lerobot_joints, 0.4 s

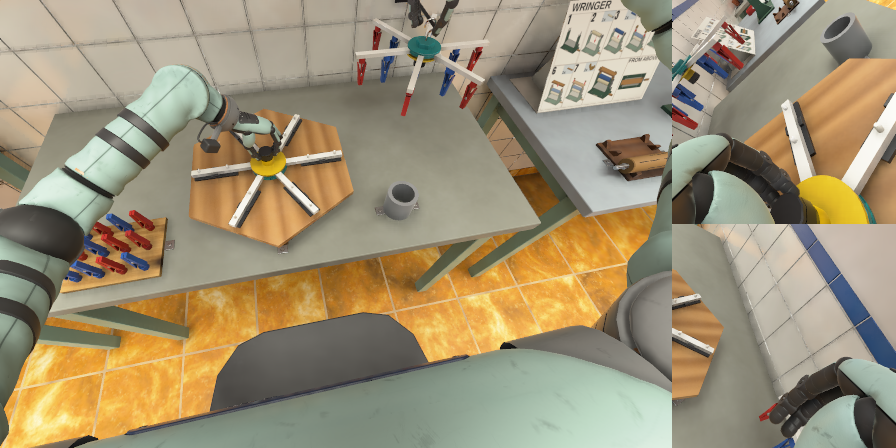R joints 78 69 -47 85 117 -86 24, 580 -265 352, 0 0 -100, 82 57 0, 26, tips 13 20 105, 18 59 105, 3 59 105. L joints 61 32 -44 75 99 -79 -9, 559 53 125, 0 1 -100, -30 95 1, 23, tips 14 -22 104, 18 -58 105, 3 -59 105. Torso joints 277. Base. Camera 108 -14 586, 46 -10 -88, -19 -98 2
{"right_j1.pos": 78.2, "right_j2.pos": 68.8, "right_j3.pos": -46.6, "right_j4.pos": 84.8, "right_j5.pos": 117.3, "right_j6.pos": -86.2, "right_j7.pos": 24.1, "right_grip.pos": 32, "right_thumb_x.pos": 12.7, "right_thumb_y.pos": 20.0, "right_thumb_z.pos": 104.7, "right_index_x.pos": 17.7, "right_index_y.pos": 58.7, "right_index_z.pos": 105.0, "right_middle_x.pos": 3.1, "right_middle_y.pos": 58.7, "right_middle_z.pos": 105.5, "left_j1.pos": 61.0, "left_j2.pos": 31.5, "left_j3.pos": -43.9, "left_j4.pos": 75.3, "left_j5.pos": 99.3, "left_j6.pos": -78.7, "left_j7.pos": -8.8, "left_grip.pos": 29, "left_thumb_x.pos": 14.3, "left_thumb_y.pos": -22.5, "left_thumb_z.pos": 104.4, "left_index_x.pos": 18.2, "left_index_y.pos": -57.7, "left_index_z.pos": 104.8, "left_middle_x.pos": 3.3, "left_middle_y.pos": -58.9, "left_middle_z.pos": 104.9, "t1.pos": 277.0, "forward.pos": 0.0, "left.pos": 0.0, "turn_left.pos": 0.0}

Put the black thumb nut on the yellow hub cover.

{"right_j1.pos": 78.2, "right_j2.pos": 68.8, "right_j3.pos": -46.6, "right_j4.pos": 84.7, "right_j5.pos": 117.3, "right_j6.pos": -86.2, "right_j7.pos": 24.2, "right_grip.pos": 32, "right_thumb_x.pos": 12.9, "right_thumb_y.pos": 20.4, "right_thumb_z.pos": 104.7, "right_index_x.pos": 17.7, "right_index_y.pos": 58.8, "right_index_z.pos": 105.0, "right_middle_x.pos": 3.2, "right_middle_y.pos": 58.8, "right_middle_z.pos": 105.5, "left_j1.pos": 71.8, "left_j2.pos": 20.5, "left_j3.pos": -41.9, "left_j4.pos": 43.7, "left_j5.pos": 125.9, "left_j6.pos": -107.1, "left_j7.pos": -49.5, "left_grip.pos": 11, "left_thumb_x.pos": 13.8, "left_thumb_y.pos": -31.7, "left_thumb_z.pos": 102.3, "left_index_x.pos": 17.5, "left_index_y.pos": -53.4, "left_index_z.pos": 104.1, "left_middle_x.pos": 3.6, "left_middle_y.pos": -54.6, "left_middle_z.pos": 103.9, "t1.pos": 277.0, "forward.pos": 0.0, "left.pos": 0.0, "turn_left.pos": 0.0}
